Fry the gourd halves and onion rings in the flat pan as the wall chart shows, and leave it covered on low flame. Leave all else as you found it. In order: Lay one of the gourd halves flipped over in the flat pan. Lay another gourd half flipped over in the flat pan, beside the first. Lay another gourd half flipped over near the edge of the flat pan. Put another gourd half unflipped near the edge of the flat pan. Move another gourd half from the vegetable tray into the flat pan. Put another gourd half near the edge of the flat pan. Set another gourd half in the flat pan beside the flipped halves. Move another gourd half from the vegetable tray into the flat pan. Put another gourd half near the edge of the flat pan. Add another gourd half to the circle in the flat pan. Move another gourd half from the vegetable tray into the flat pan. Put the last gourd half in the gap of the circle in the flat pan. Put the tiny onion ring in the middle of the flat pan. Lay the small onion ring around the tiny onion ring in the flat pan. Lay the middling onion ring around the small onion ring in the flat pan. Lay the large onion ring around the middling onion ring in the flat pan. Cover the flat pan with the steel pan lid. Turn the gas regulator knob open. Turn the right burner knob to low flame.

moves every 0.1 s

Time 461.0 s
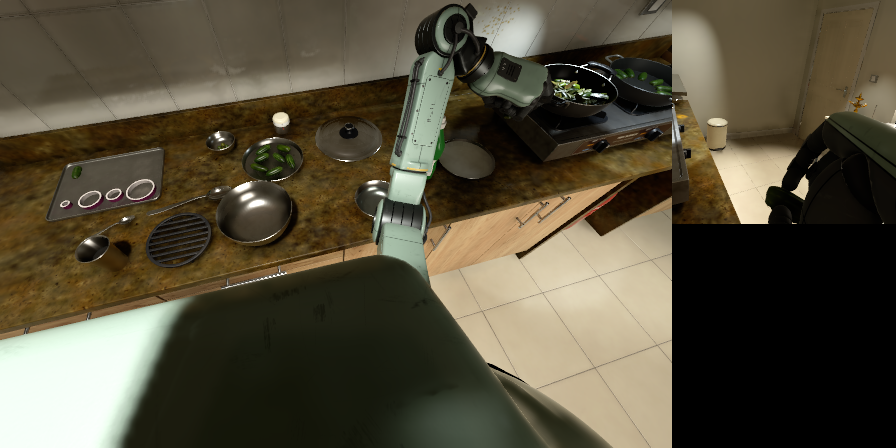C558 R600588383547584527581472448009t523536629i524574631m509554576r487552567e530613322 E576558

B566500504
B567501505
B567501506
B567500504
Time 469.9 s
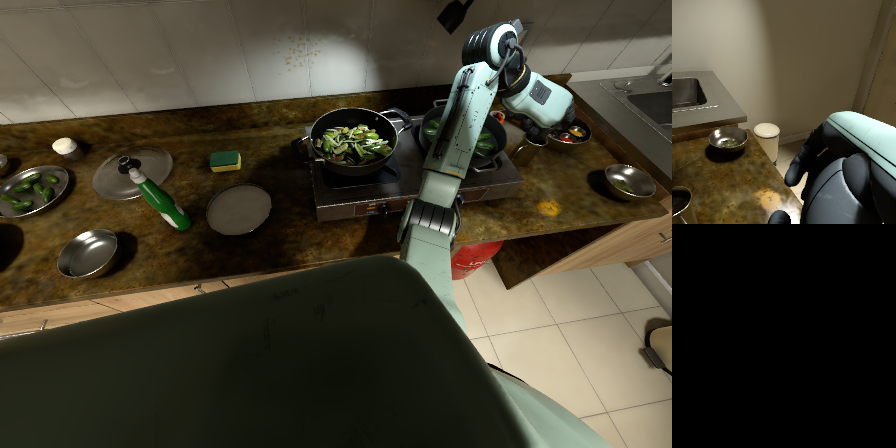C558 R620601387539585535579488440015t522532629i523581631m508552589r487549580e547611320 E576558

B499500500
B496500500
B493500500
B490500499
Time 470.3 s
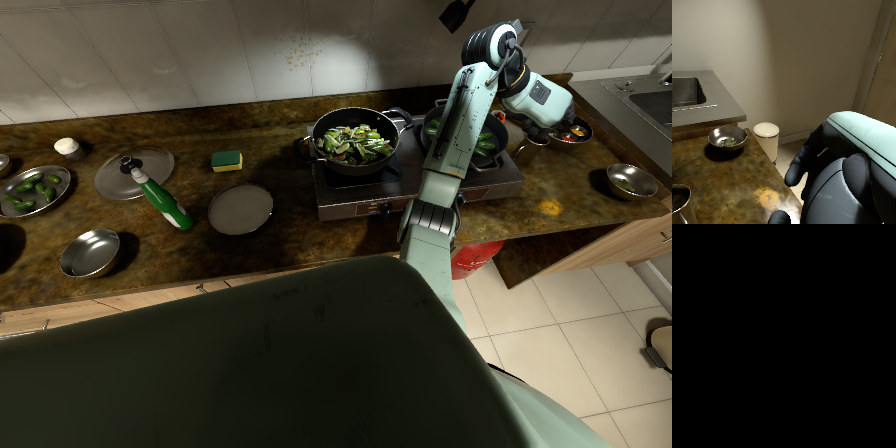C558 R620601387539585535579488440015t522532629i523581631m508552589r487549580e547611320 E576558

B488500499
B485500499
B482500499
B479500498
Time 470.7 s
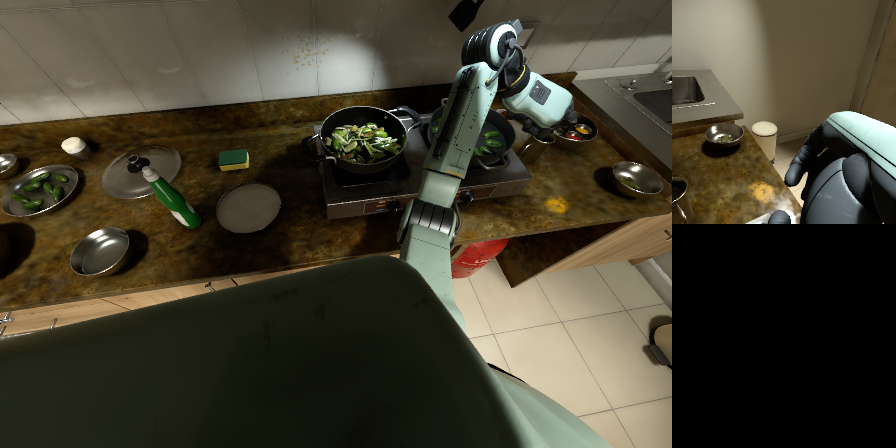C558 R620601387539585535579488440015t522532629i523581631m508552589r487549580e547611320 E576558

B476500498
B474500498
B471500498
B469500498
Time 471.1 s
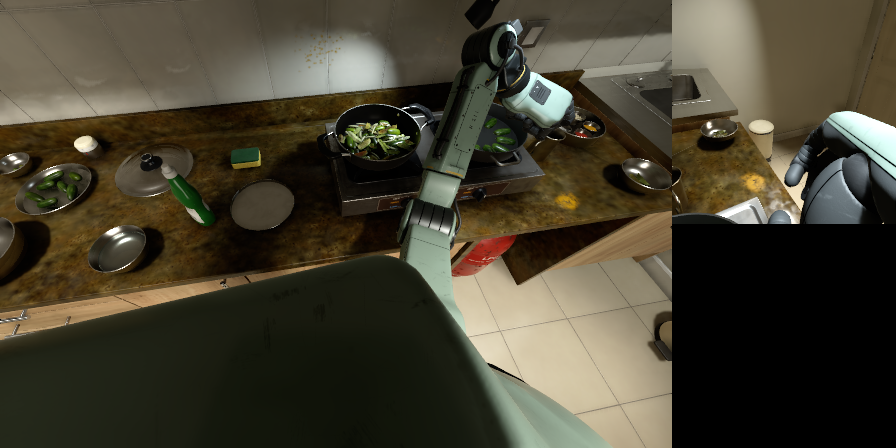C558 R620601387539585535579488440015t522532629i523581631m508552589r487549580e548611320 E576558

B466500498
B464500498
B461500497
B459500497
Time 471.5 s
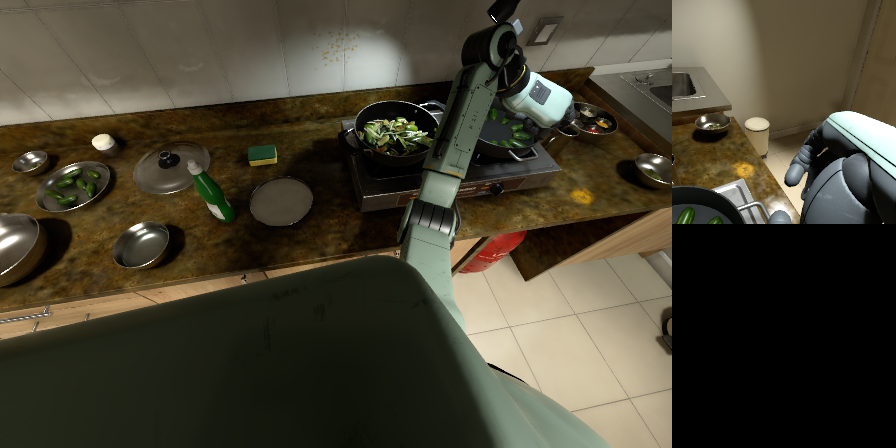C558 R620601387539585535579488440015t522532629i523581631m508552589r487549580e549611320 E576558

B456500497
B454500497
B452500497
B451500497
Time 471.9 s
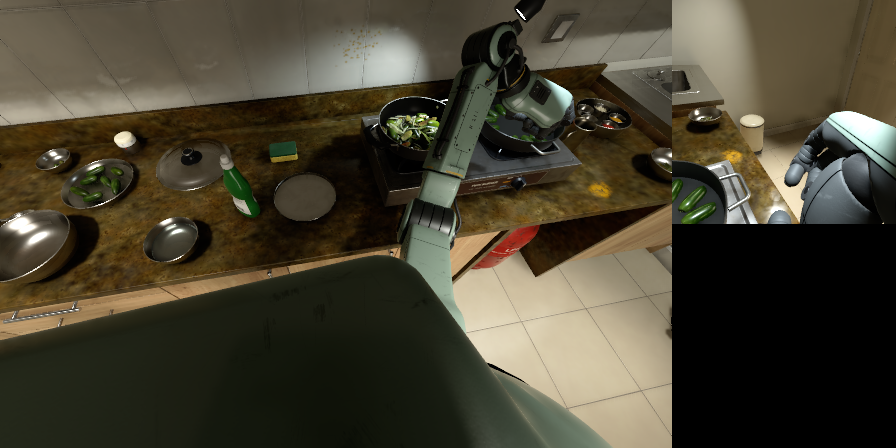C558 R620601387539585535579488440015t522532629i523581631m508552589r487549580e547611320 E576558

B449500496
B446500496
B444500496
B443500496
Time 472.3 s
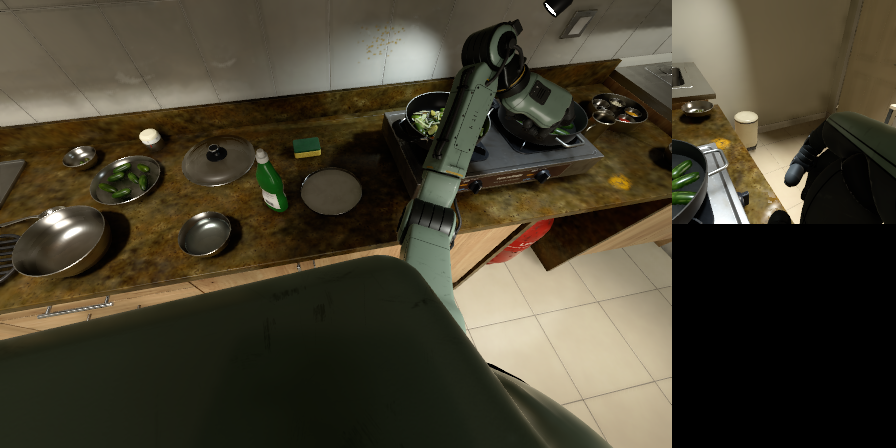C558 R620601387539585535579488440015t522532629i523581631m508552589r487549580e550611321 E576558

B442500496
B440500496
B439501496
B437501495
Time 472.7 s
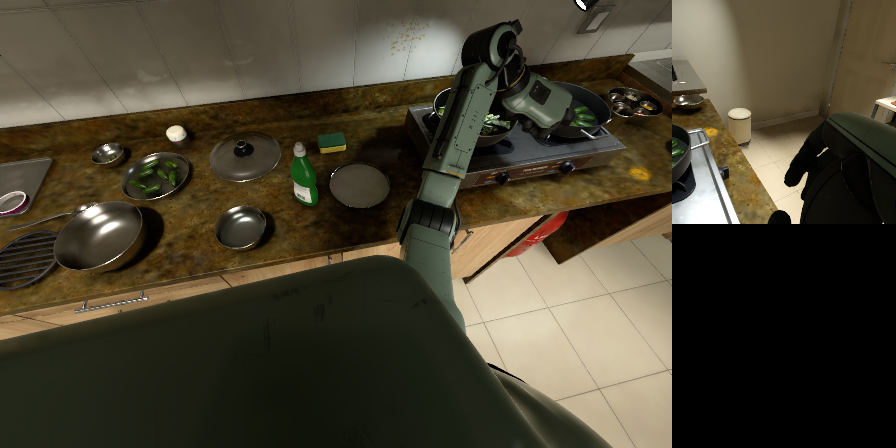C558 R620601387539585535579488440015t522532629i523581631m508552589r487549580e550611321 E576558

B436500497
B436500498
B435500496
B434500495
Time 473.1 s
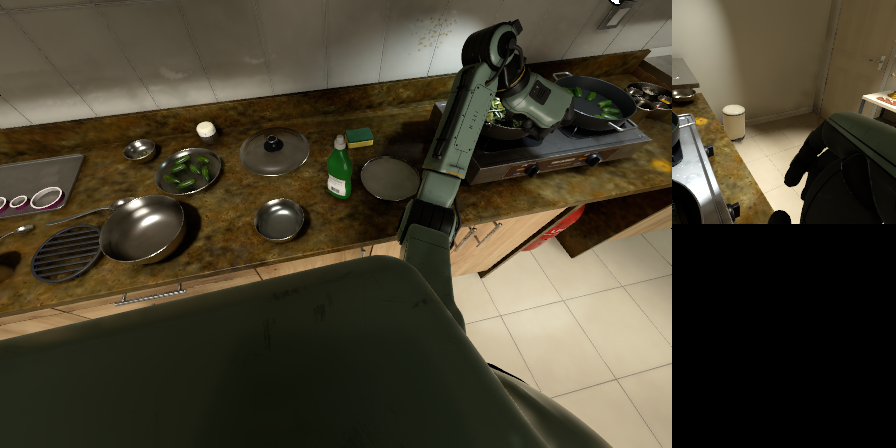C558 R620601387539585535579488440015t522532629i523581631m508552589r487549580e547611320 E576558

B433500495
B432501495
B432501495
B432500497
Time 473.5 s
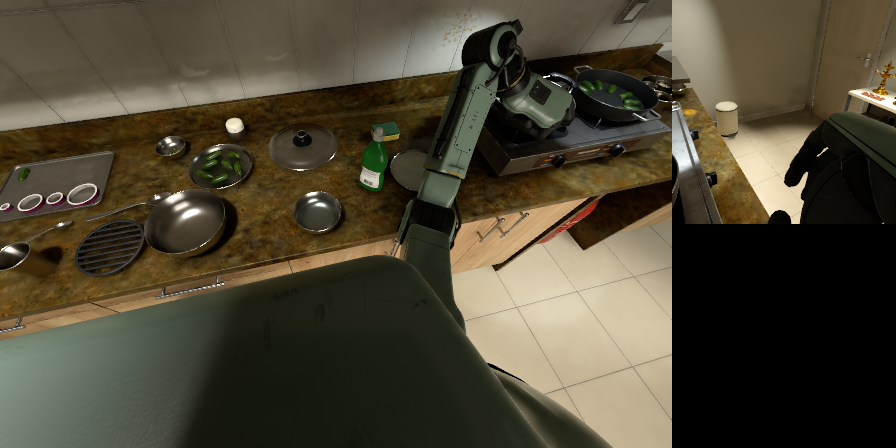C557 R620601387539585535579488440015t522532629i523581631m508552589r487549580e550611321 E576558

B432500498
B432500496
B432500495
B432500495
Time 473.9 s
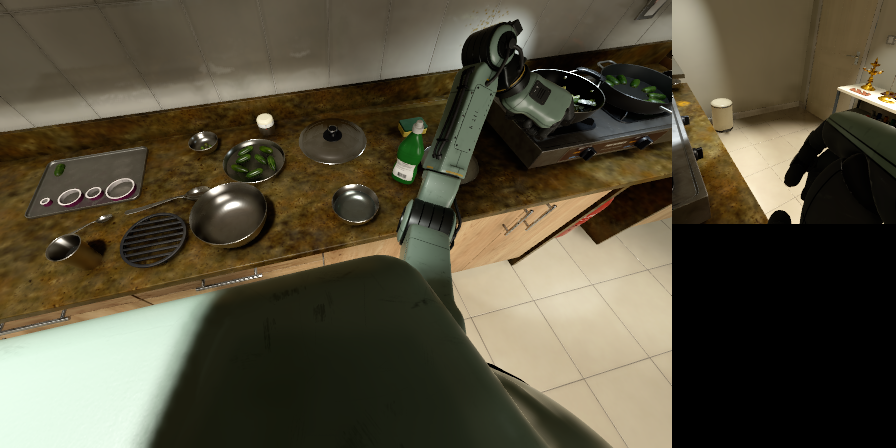C558 R620601387539585535579488440015t522532629i523581631m508552589r487549580e550611321 E576558

B432501495
B433501495
B433500497
B434500498
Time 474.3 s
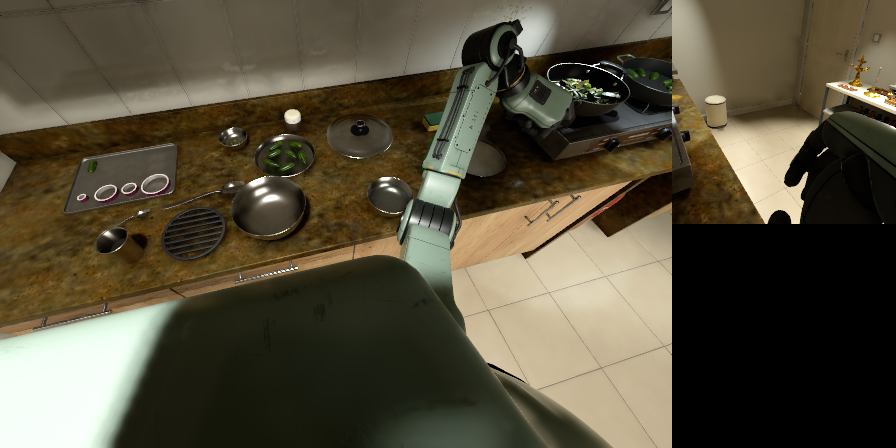C558 R620601387539585535579488440015t522532629i523581631m508552589r487549580e550611321 E576558

B435500496
B436500495
B437500496
B438500495
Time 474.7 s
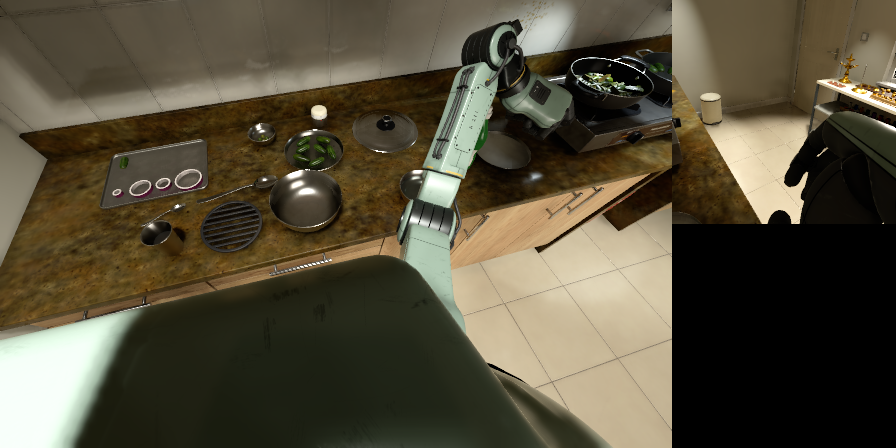C557 R620601387539585535579488440015t522532629i523581631m508552589r487549580e550611321 E576558

B439501495
B441501496
B442500498
B444500499
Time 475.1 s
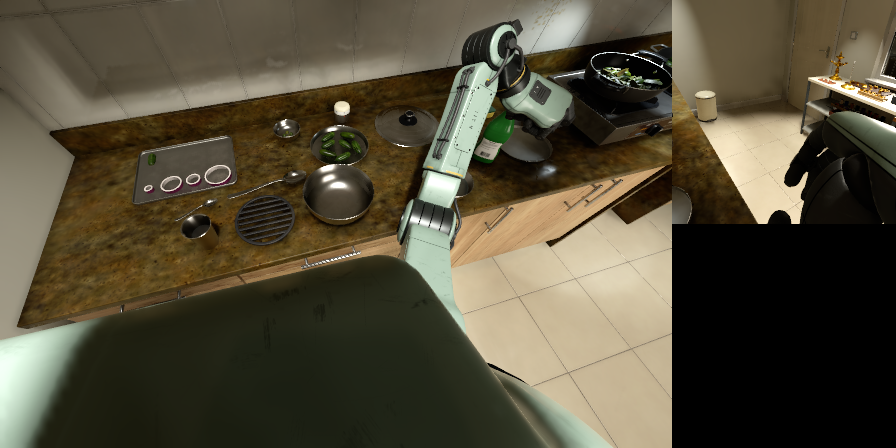C557 R620601387539585535579488440015t522532629i523581631m508552589r487549580e550611321 E576558

B445500497
B447500496
B449500496
B451500496
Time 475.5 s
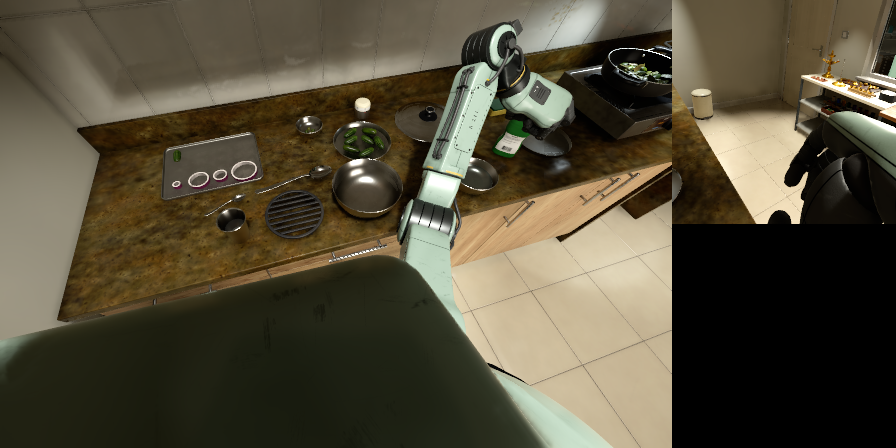C557 R620601387539585535579488440015t522532629i523581631m508552589r487549580e549611321 E576558

B453500497
B455500497
B457500497
B460500497
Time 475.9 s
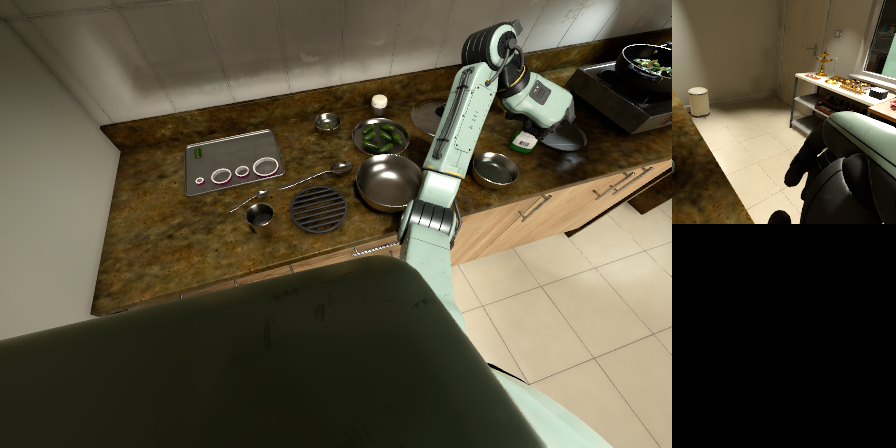C558 R620601387539585535579488440015t522532629i523581631m508552589r487549580e547611320 E576558

B462500497
B464500497
B467500498
B470500498
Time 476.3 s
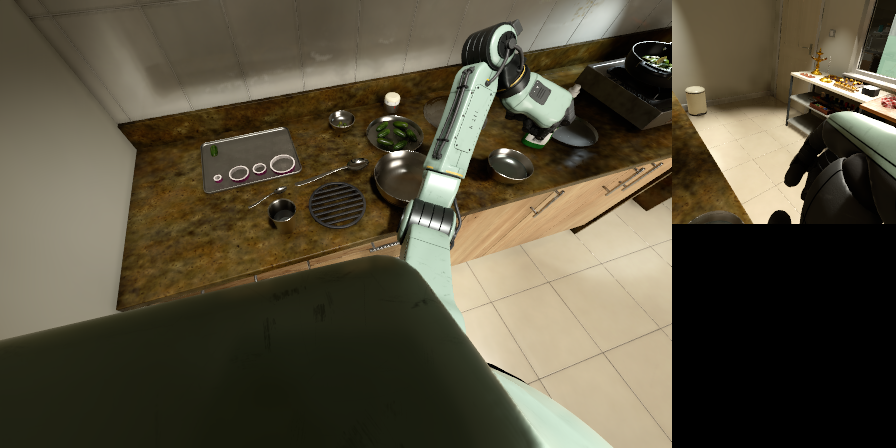C557 R620601387539585535579488440015t522532629i523581631m508552589r487549580e549611320 E576558

B472500498
B475500498
B477500499
B480500499
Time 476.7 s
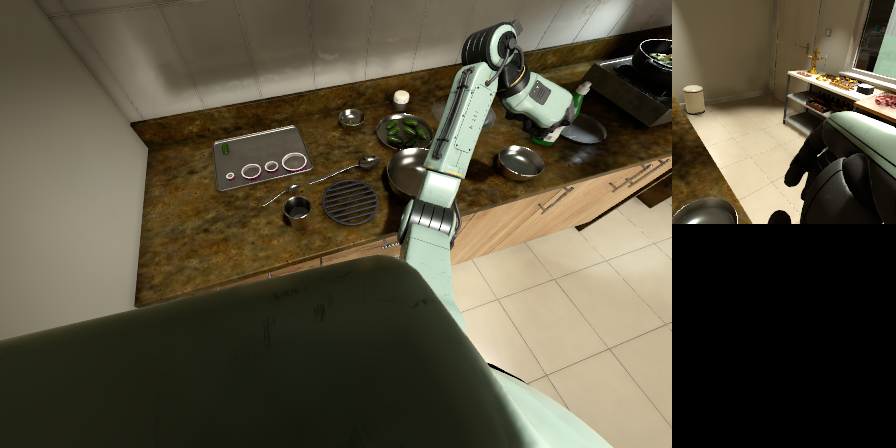C558 R620601387539585535579488440015t522532629i523581631m508552589r487549580e548611320 E576558

B483500499
B486500499
B489500499
B491500500
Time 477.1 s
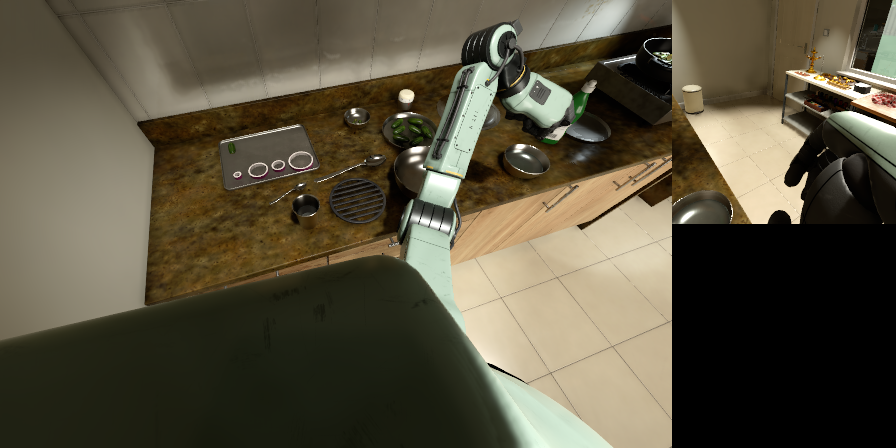C558 R620601387539585535579488440015t522532629i523581631m508552589r487549580e547611320 E576558

B494500500
hold
hold
hold
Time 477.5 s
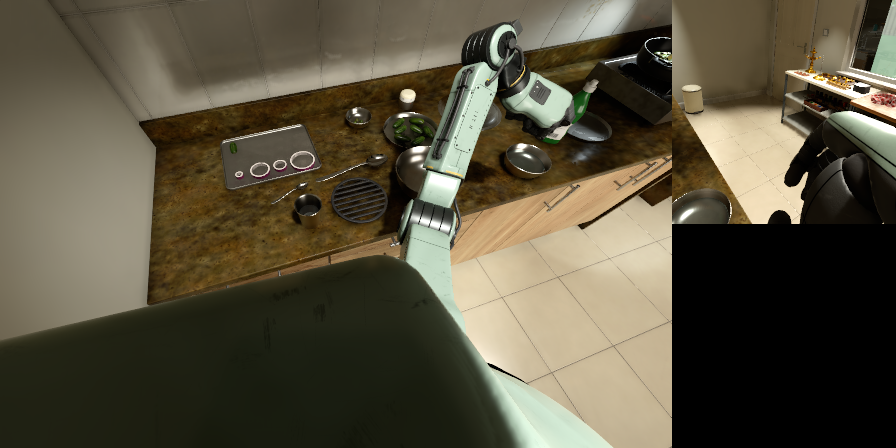C558 R620601387539585535579488440015t522532629i523581631m508552589r487549580e547611320 E576558

hold
hold
hold
hold
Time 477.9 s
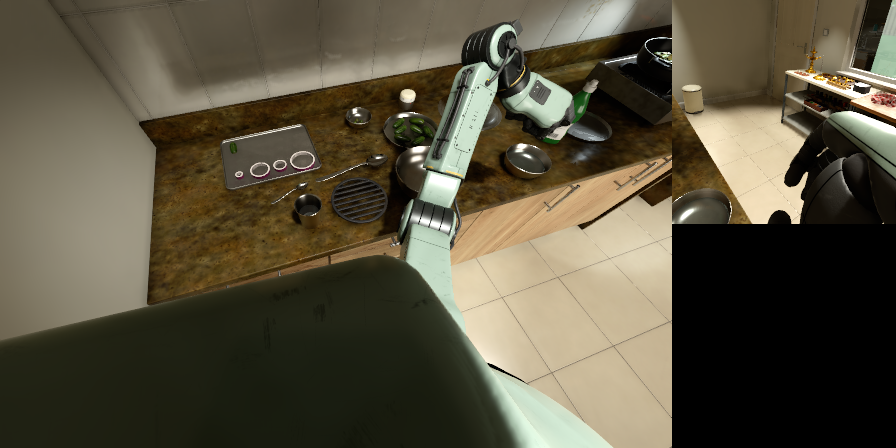C558 R620601387539585535579488440015t522532629i523581631m508552589r487549580e547611320 E576558

hold
B500500502
B501500506
B502500513
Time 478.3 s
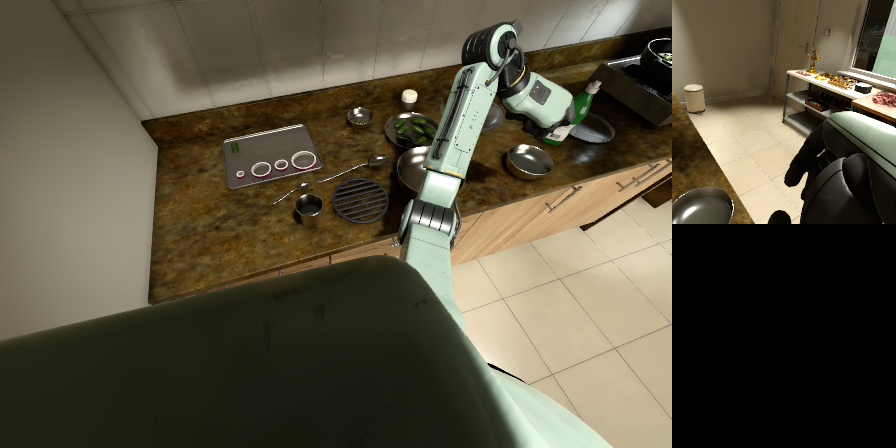C557 R620601387539585535579488440015t522532629i523581631m508552589r487549580e547611320 E576558

B504500520
B505500526
R499500501 B506500531
B506500537
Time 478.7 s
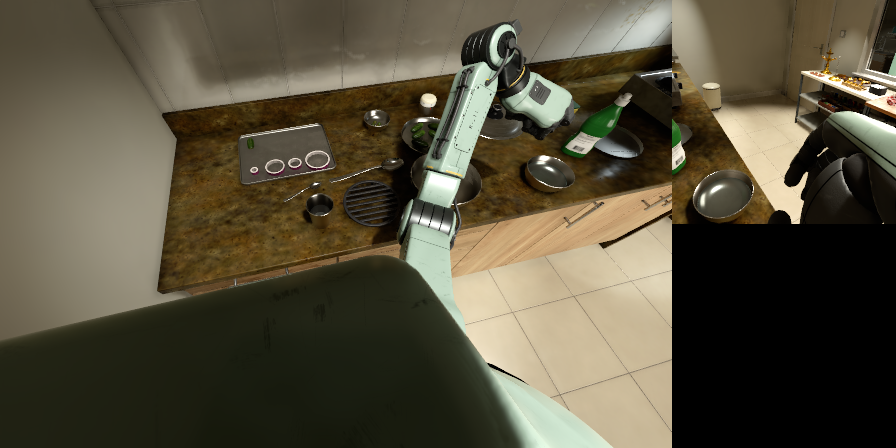C558 R620601387539585535579488440015t522532629i523581631m508552589r487549580e547611319 E576558

B507500543
B508500547
B509500551
R500500500 B510501556
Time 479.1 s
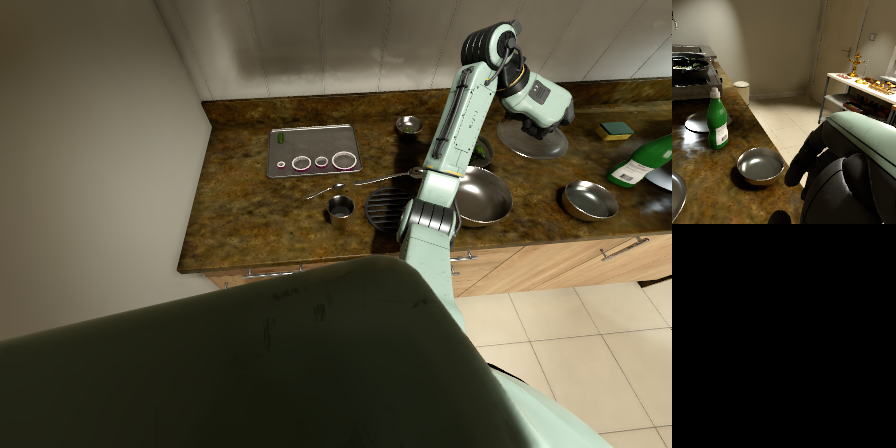C558 R620601387539585535579488440015t522532629i523581631m508552589r487549580e548611319 E576558

B511501560
R499500501 B511501562
B511501563
B512501566
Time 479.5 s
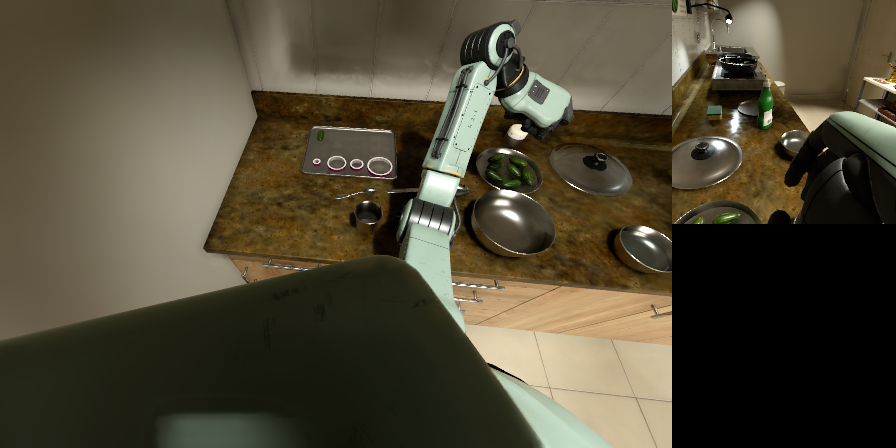C558 R620601387539585535579488440015t522532629i523581631m508552589r487549580e548611318 E576558

B512501567
B512501568
B512501568
B512501568
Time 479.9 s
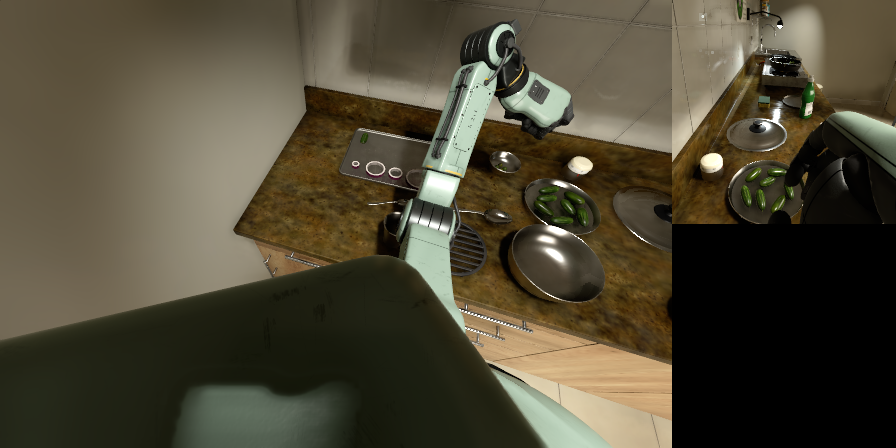C558 R620601387539585535579488440015t522532629i523581631m508552589r487549580e548611318 E576558

B512501566
B511501565
B511501563
B511501560
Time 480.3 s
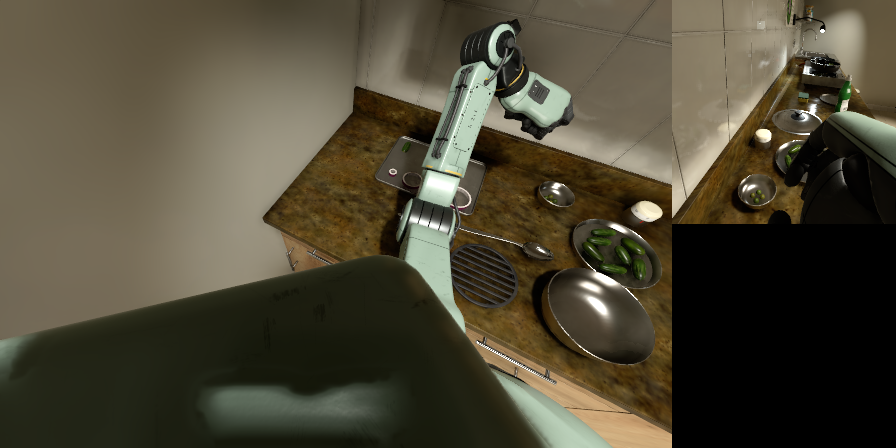C558 R620601387539585535579488440015t522532629i523581631m508552589r487549580e548611318 E576558

B510501556
B509501552
B508501548
B508501544
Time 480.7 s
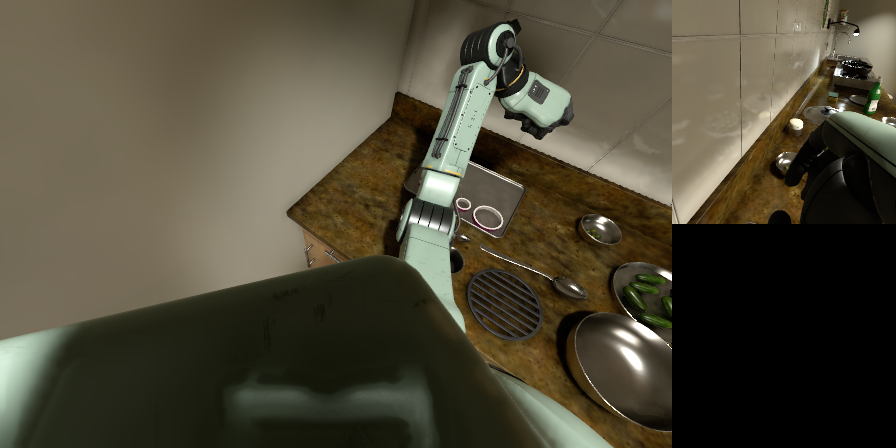C558 R620601387539585535579488440015t522532629i523581631m508552589r487549580e547611319 E576558

B507501539
R501500499 B506501533
B504500527
B503500521
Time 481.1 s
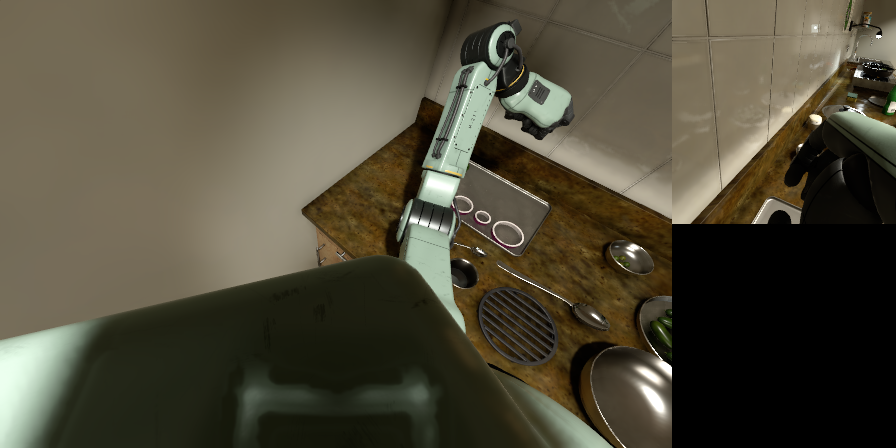C558 R620601387539585535579488440015t522532629i523581631m508552589r487549580e547611319 E576558

R500499499 B503500516
R501499499 B502500510
hold
R501500499
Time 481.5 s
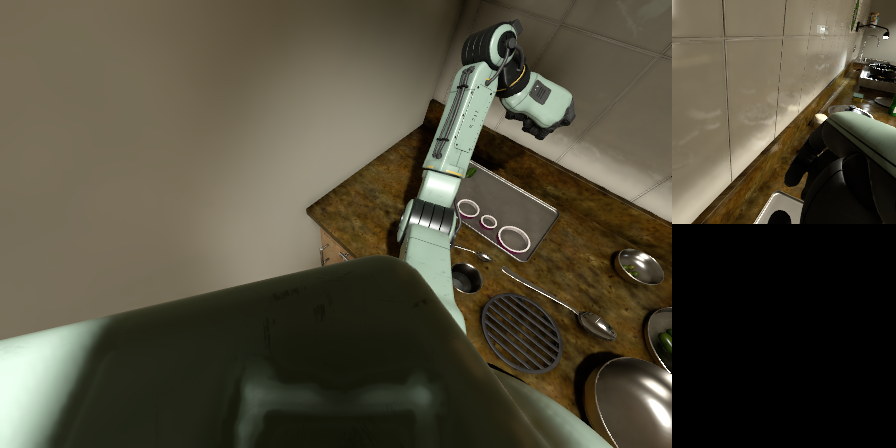C558 R620601387539585535579488440015t522532629i523581631m508552589r487549580e546611320 E576558

hold
hold
hold
R498517505500501501500
